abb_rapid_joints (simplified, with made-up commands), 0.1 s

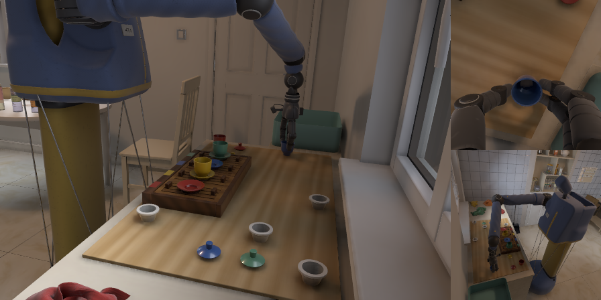R joints 94 6 -115 84 -66 6 68, 783 107 68, 1 1 -100, -19 98 0, 46, tips 0 -35 176, 15 34 177, -15 34 178. Torso joints 764. Base. Camera 761 -1348 475, -16 94 -30, 98 18 4
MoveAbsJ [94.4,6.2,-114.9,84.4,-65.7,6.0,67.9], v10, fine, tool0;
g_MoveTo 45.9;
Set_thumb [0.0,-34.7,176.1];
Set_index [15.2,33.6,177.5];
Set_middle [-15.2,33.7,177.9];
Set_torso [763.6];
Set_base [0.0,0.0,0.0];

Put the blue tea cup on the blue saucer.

MoveAbsJ [96.0,8.3,-113.8,88.0,-66.9,6.0,69.1], v150, fine, tool0;
g_MoveTo 31.2;
Set_thumb [0.0,-23.5,173.3];
Set_index [15.2,25.7,176.0];
Set_middle [-15.2,25.6,176.4];
